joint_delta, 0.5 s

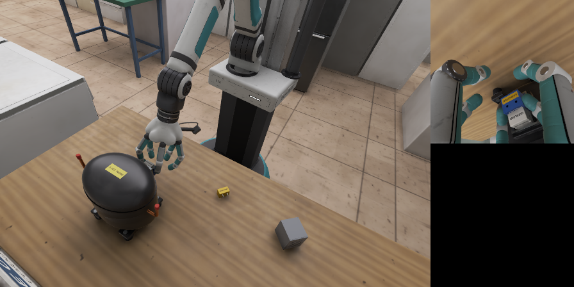R joints -6 23 112 -5 26 6, 627 51 86, 33 0 -95, 94 7 33, 61, tips 0 -40 147, 37 -12 146, 23 31 146, -23 31 146, -37 -12 147. Torso joints 608. Base. Camera 925 414 635, -61 -35 -71, -58 81 9

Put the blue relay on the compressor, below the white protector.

R499494511498493503508t500494500i506499500m496509499r504507499l494499500
